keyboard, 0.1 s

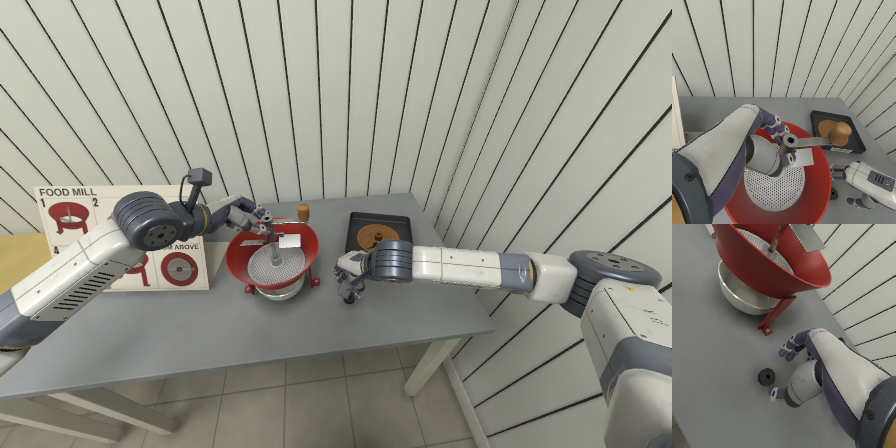R 36 550 366, 0 100 0, -58 0 81, 50, tips 15 14 125, 24 79 125, 6 79 125, -10 40 66, -21 39 60. L -158 373 410, 72 69 13, 20 -3 -98, 16, tips 15 -30 124, 23 -61 125, 6 -62 125, -10 -43 56, -22 -42 50. Base. Camera 1396, 0 67 74, 100 0 0

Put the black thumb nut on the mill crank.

R> x1 L> f2 x15
